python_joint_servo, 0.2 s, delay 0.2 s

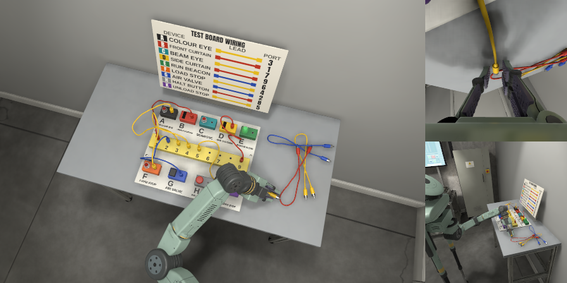R joints -74 70 64 105 77 90 -110, 712 84 885, 21 -59 -78, 95 -7 31, 24. Torso joints 602. Base. Camera 437 179 2020, 31 15 -94, 42 -91 -1
arm.servo_j([-1.290, 1.221, 1.124, 1.832, 1.348, 1.573, -1.917])
arm.gripper.move(0.024)
torso.move(0.602)
base.move(0.000, 0.000, 0.000)

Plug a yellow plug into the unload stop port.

arm.servo_j([-1.288, 1.221, 1.127, 1.833, 1.350, 1.573, -1.918])
arm.gripper.move(0.009)
